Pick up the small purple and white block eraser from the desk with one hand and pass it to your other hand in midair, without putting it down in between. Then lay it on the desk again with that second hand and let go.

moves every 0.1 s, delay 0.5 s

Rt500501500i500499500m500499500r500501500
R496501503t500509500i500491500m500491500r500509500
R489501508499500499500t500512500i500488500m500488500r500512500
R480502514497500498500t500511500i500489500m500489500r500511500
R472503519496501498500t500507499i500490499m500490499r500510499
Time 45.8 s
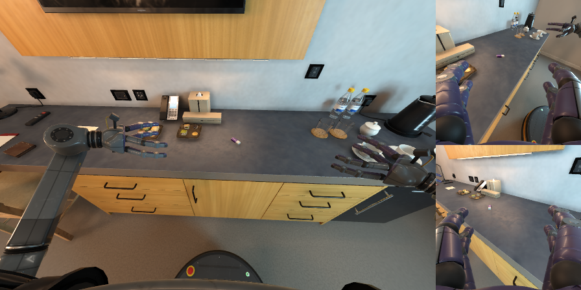C546 R628606341444520581582499557152t522413676i522587676m478587676r478413676e638519214 L443603357585534539546485413151t522588676i522412676m478412676r478588676e385622234

R466505523496501498500t500505500i500489500m500489500r500511500
R461506527496501497500t500505500i500489500m500489500r500511500
R460506528495501496500t500507500i500488500m500488500r500512500
R459506528494501496500t500508500i500489500m500489500r500511500
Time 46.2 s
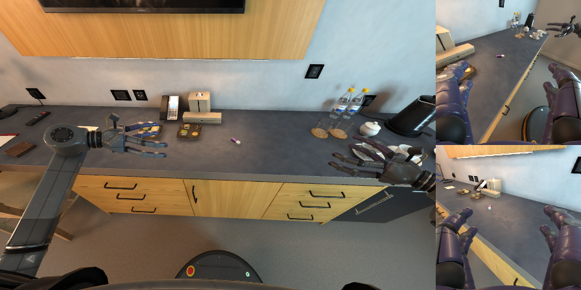C546 R625607344444521580582498557134t522423676i522577676m478577676r478423676e639519214 L443603357585534539546485413151t522588676i522412676m478412676r478588676e385622234

R459506528494502496500t500508500i500489500m500489500r500511500
R459507529494502496500t500508500i500488500m500488500r500512500
R459508528494501496500t500509500i500488500m500488500r500512500
R460510528494501496500t500509500i500488500m500488500r500512500
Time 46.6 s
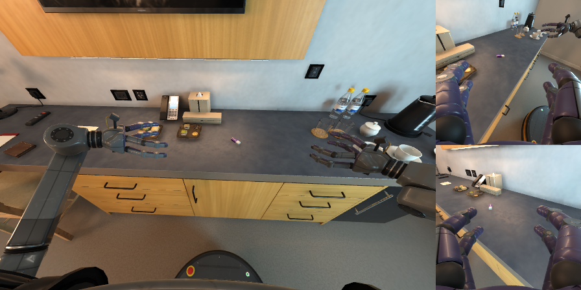C546 R610610355446528579582499557114t522431676i522563676m478563676r478437676e641523217 L443603357585534539546485413151t522588676i522412676m478412676r478588676e385622234

R462510528494501497500t500509500i500488500m500488500r500512500
R464509527494502497500t500511500i500489500m500489500r500511500
R466510525494502496500t500512500i500495500m500495500r500505500
R466509526495501496500t500512500i500496500m500496500r500504500e495560529
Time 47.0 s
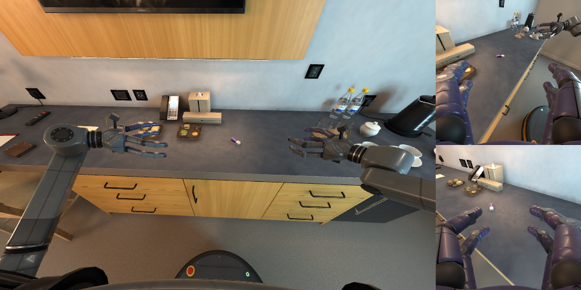C546 R592613367449538577583499555088t522442676i522549676m478549676r478451676e646535222 L443603357585534539546485413151t522588676i522412676m478412676r478588676e385622234

R465511526495501497500t500501500
R460513528495501496500t500506498i500487497m500487497r500513497
R459517528494501496500t500505500i500499500m500499500r500501500
R461519527494502497500t500504500
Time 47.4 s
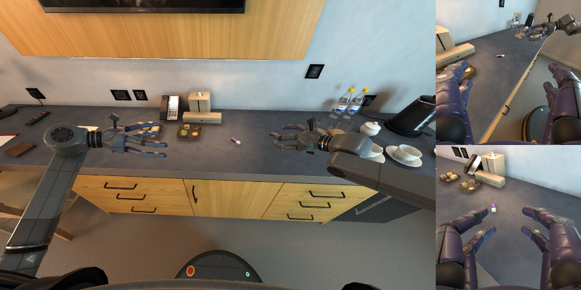C546 R575618379452547574584500554062t522455676i522535676m478535676r478465676e649554233 L443603357585534539546485413151t522588676i522412676m478412676r478588676e385622234

R462520526495502497500i500502500m500502500r500498500e470537540
R464523525496501497500t500501500i500502500m500502500r500497500
R467526524496501497500r500498500
R471530520497501498500
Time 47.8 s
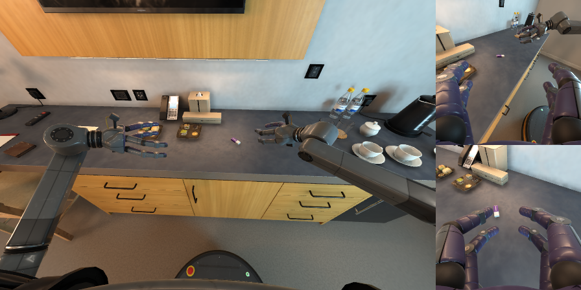C546 R559624390455555571584500554045t522463675i522528675m478528675r478472675e644580248 L443603357585534539546485413151t522588676i522412676m478412676r478588676e385622234

R476530516499501499500
R483526511
R490521507500501500500
R496515503
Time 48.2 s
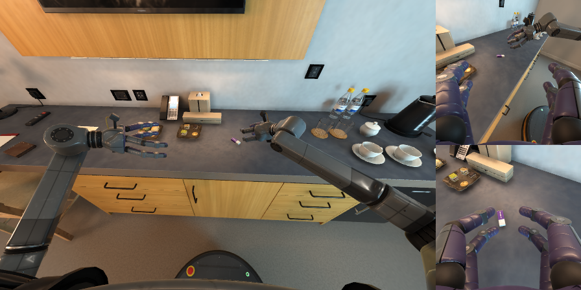C546 R543633402459562567585500552046t522466676i522531675m478531675r478469675e631597266 L443603357585534539546485413151t522588676i522412676m478412676r478588676e385622234

R499508501
R500503500
hold
hold
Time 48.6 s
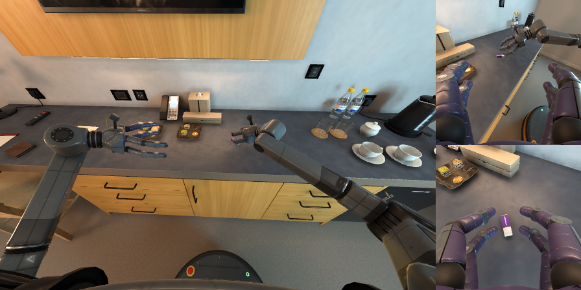C546 R534644408460565565586500552046t522467676i522532676m478532676r478468676e620606275 L443603357585534539546484413151t522588676i522412676m478412676r478588676e385622234

hold
R500501500
R500503500
R499505500e501499501
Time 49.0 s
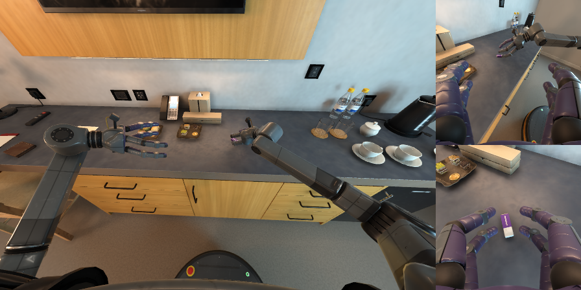C546 R533648409461565565586500551046t522467676i522532676m478532676r478468676e618608275 L443603357585534539546485413151t522588676i522412676m478412676r478588676e385622234

R499506500
R500506500
R500506500
R500506500
R500505500
R500505500
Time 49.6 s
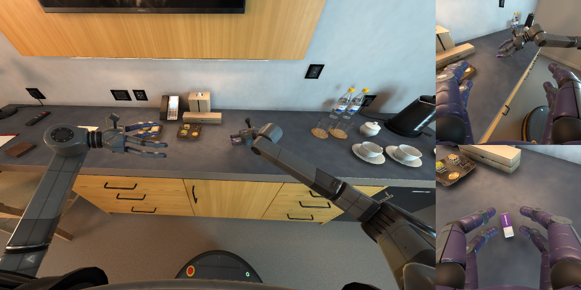C546 R533649409461565565586500551046t522467676i522532676m478532676r478468676e618608276 L443603357585534539546485413151t522588676i522412676m478412676r478588676e385622234

R500505500
R500508499
R500500500
Rm500501501
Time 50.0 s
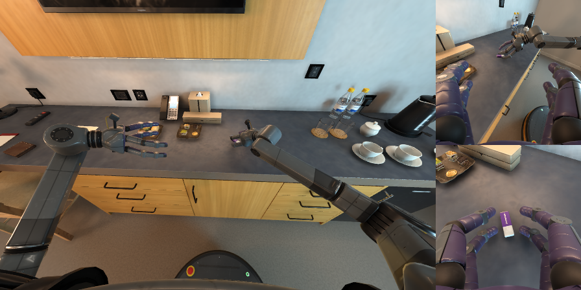C546 R533652409461565565586500551046t522467676i522532676m478532676r478468676e617608275 L443603357585534539546485413151t522588676i522412676m478412676r478588676e385622234

hold
hold
hold
hold
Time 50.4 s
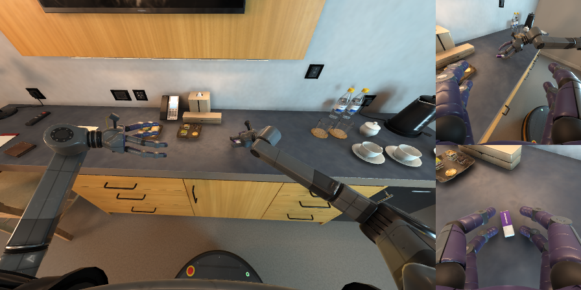C546 R532653410461564566586500551046t522467676i522532676m478532675r478468675e617609275 L443603357585534539546485413151t522588676i522412676m478412676r478588676e385622234

R501501499t500508500i500492500m500491500r500508500
R502502499t500511500i500489500m500488500r500511500
R501502499t500511500i500489500m500487499r500512500
Rt500504500i500497500m500496499r500504500
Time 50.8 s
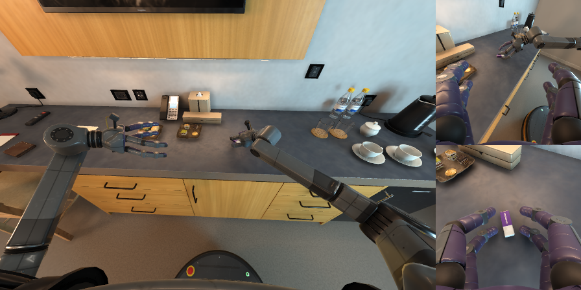C546 R532653409461565566586500551046t522467676i522532676m478532676r478468676e617609275 L443603357585534539546484413151t522588676i522412676m478412676r478588676e385622234

Rt500503499i500495498m500493498r500505498
Rt500505499i500492498m500492498r500507498
Rt500505499m500492498 Lm500500499r500500499
Lm500508502r500492502
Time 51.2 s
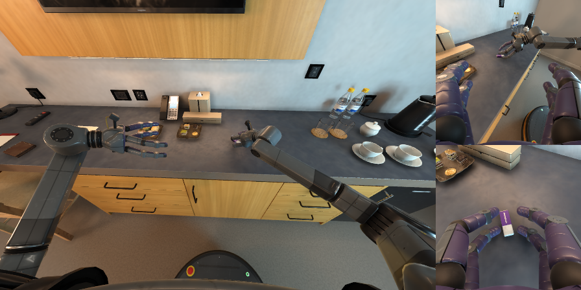C546 R533653409461565566586500551033t522474676i522526676m478527676r478473676e617609275 L443603357585534539546485413151t522588676i522412676m478412676r478588676e385622234

Lm500514504r500486504
Lm500514504r500486504
Lm500514503r500486503
Lm500515503r500485503
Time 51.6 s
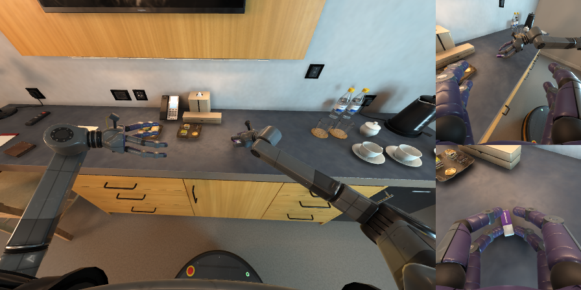C546 R533653409461565566586500551016t522482675i522516674m478519675r478480675e617609275 L443603357585534539546485413151t522588676i522412676m478412676r478588676e385622234

Lm500515502r500485502
Lm500515502r500485502
Lm500511500r500489500
Lm500508500r500492500
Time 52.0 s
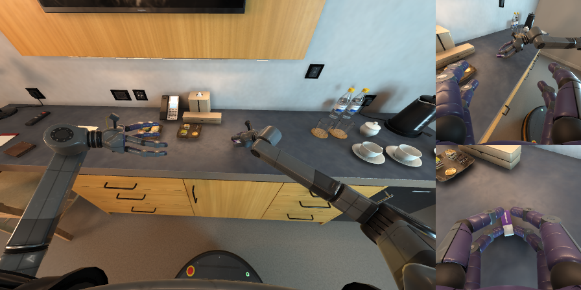C546 R533653409461565566586500551011t522484674i522513674m478519675r478481675e617609275 L443603357585534539546485413151t522588676i522412676m478424679r478576679e385622234

Lm500506499r500494499
Lm500505499r500495499
Lm500505499r500495499
L501500501m500505499r500495499
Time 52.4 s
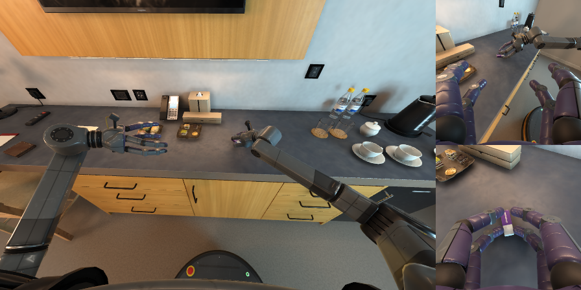C546 R533653409461565566586500551011t522484674i522513674m478519675r478481675e617609275 L443603357585534539546485413151t522587676i522412676m478442682r478558682e385622234

R500496500 L506502506500501501500m500504499r500496499
R500490500500499500500 L513505512500502502500m500504498r500496498
R500485500500495500500 L522507518501504503500m500504498r500496498
R500485499500490500500r500506498 L528509523501505504500m500504498r500496498
R500485500500485500500 L533511528501506505500m500504498r500496498
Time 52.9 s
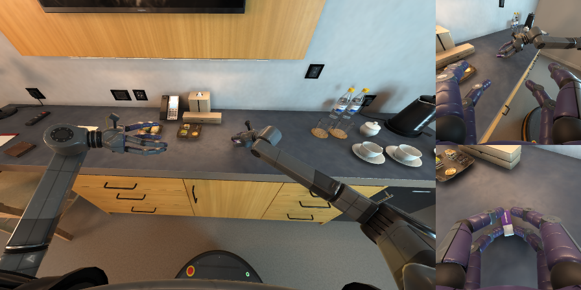C546 R533653409461565566586500551011t522484674i522513674m478519675r478481675e617609275 L443603357585534539546485413151t522587676i522412676m478453681r478547681e385622234

R500485499500482500500 L537513530501508506500m500504498r500496498
R499484499499481500500 L539514531501508507500m500504498r500496498
R500485499499481500500 L540514530502508507500e516498547
R498485498500481501500 L540513528502508507500e522499545
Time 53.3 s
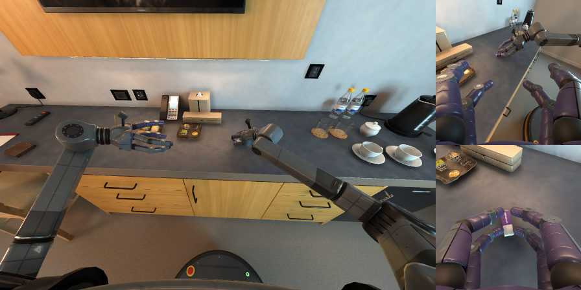C546 R533649409459565564584500554011t522484674i522513674m478519675r478480675e619607276 L449605362586536536543486411151t522588676i522412676m478459679r478541679e384621240

R498485497499480501500 L541513527502508507500
R497486496499480500500 L542514527501508507500
R497486496500481500500 L543515526501508507500
R495487494500481500500 L543515524502507506500
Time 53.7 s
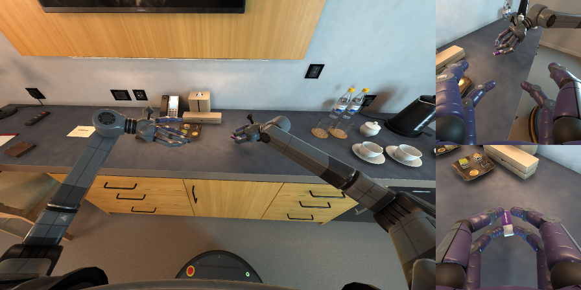C546 R532643408445565553569499573011t522484674i522513674m478519675r478480675e622598279 L464611374586544526533490406151t522588676i522412676m478464676r478536676e386619260

R495488492499481500500 L544515522502507506500
R494491492499484500500 L545516520502507507500
R495495493500487500500 L545516518502507506500e536491530
R496497494500491500500 L542515513501505505500e533494522
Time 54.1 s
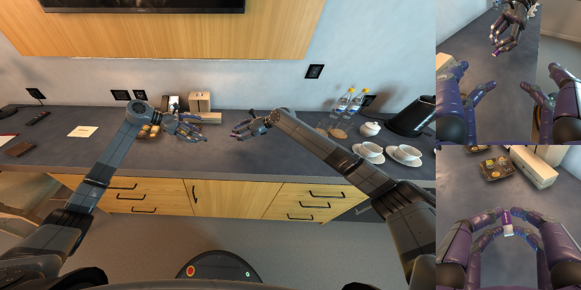C546 R531638407433564537548500588011t522484674i522513674m478519675r478480675e620594284 L480616384585551517522495403151t522588676i522412676m478465676r478535676e396617280

R498498496499494500500 L537513509501503503500
R498499497 L528510506
R499500499 L521508503
L514506501
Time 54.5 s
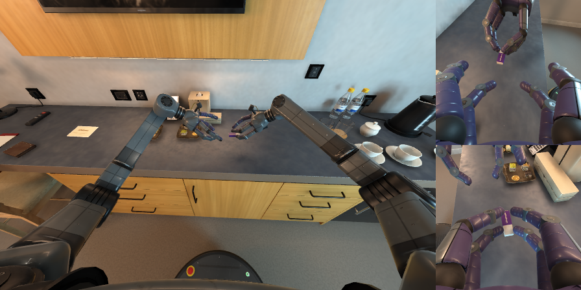C546 R529633403425564517522500598011t522484674i522513674m478519675r478480675e615593290 L499624394581558507511498401151t522588676i522412676m478465676r478535676e410613296

L509503500
L504501500
L501500500
hold
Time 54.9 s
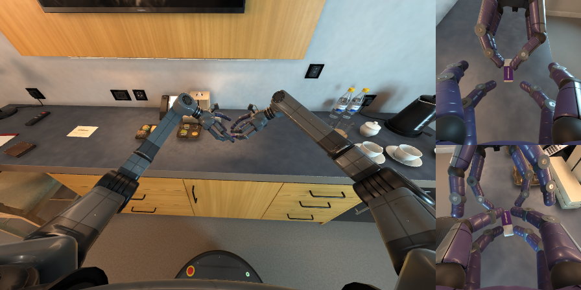C546 R527631400424564508510500600011t522484674i522513674m478519675r478480675e613592293 L517631400578563502503499400151t522588676i522412676m478465676r478535676e422610304

hold
hold
Lm500508501r500492501
Lm500511498r500489498
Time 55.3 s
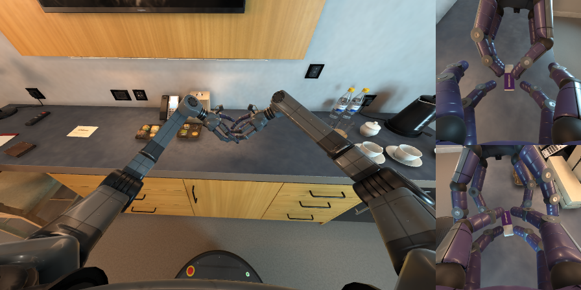C546 R527631400424564507510500600011t522484674i522513674m478519675r478480675e613592293 L521632400578563502503500400151t522588676i522412676m478465676r478535676e425610304

Lm500512498r500488498
Lm500512497r500488497
Lm500510498r500490498
Lm500510498r500490498
Lm500510498r500490498
hold
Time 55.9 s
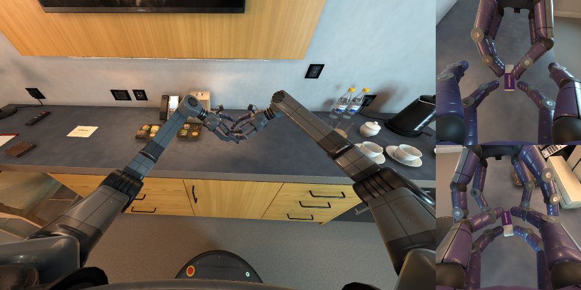C546 R527631400424564508510500599011t522484674i522513674m478519675r478480675e613592293 L521632400578563503504500400151t522588676i522412676m478471676r478529676e425611304

Lr500490497
hold
hold
Rt500498500i500502500m500496499r500504499
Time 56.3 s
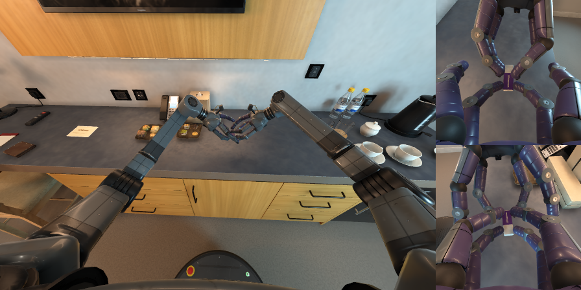C546 R527631400424564508510500599011t522484674i522513674m478518675r478481675e613592293 L521632400578563503504500400151t522588676i522412676m478482674r478519674e425611304

Rt500492501i500510501m500504500r500496500
Rt500485501i500518502m500513501r500488500
Rt500485501i500518502m500515501r500486501
Rm500512501r500489501
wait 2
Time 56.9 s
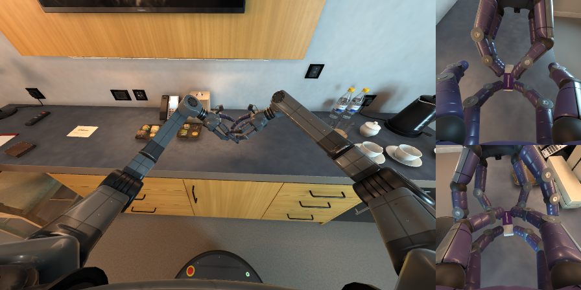C546 R527631400424564508510500599013t522482675i522514674m478519675r478480675e613592293 L521632400578563503504500400151t522588676i522412676m478482674r478519674e425611304

Rt500499500
R502499500i500501500
R507497500
R515494501 L498503499500499501500
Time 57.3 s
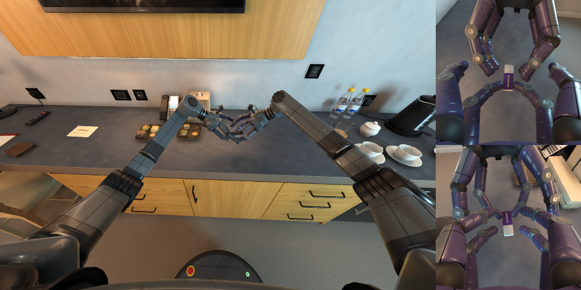C546 R527631400424564508510500599046t522467676i522532676m478532676r478468676e613592293 L521632400578563503504500400151t522588676i522412676m478482674r478518674e425611304

R523491501e509492497 L495509498500497501500
R530488501e511490495 L497518494500494502500
R537485501e511490495 L503527490500491503500
R541484501 L506531489500489504500
R542484502 L507530492500490503500
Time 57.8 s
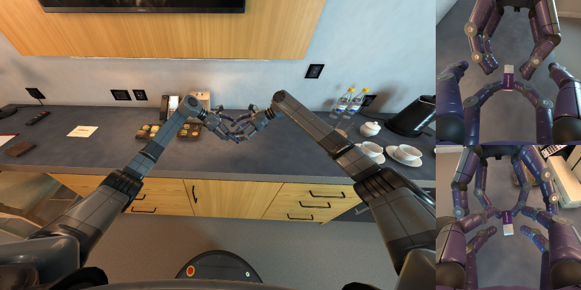C546 R528631400424564507510500599050t522465676i522534676m478534676r478466676e614592293 L521632400578563503504500400151t522588676i522412676m478482674r478518674e425611304

R537485501 L506524495500494502500
R531487501 L502518498
R522490501 L500512499
R515494501 L500507500
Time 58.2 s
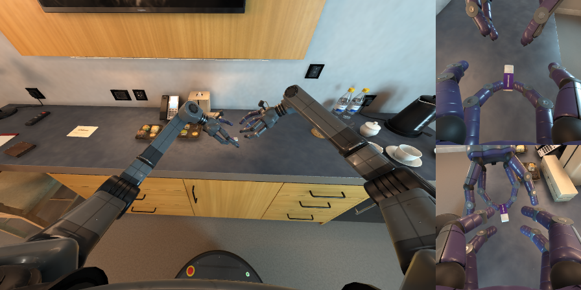C546 R541626401424564508510500599050t522465676i522534676m478534676r478466676e618588290 L521640398575565509512500401151t522588676i522412676m478482674r478518674e422615300

R508497500 L500503500
R503499500
R501499500
hold
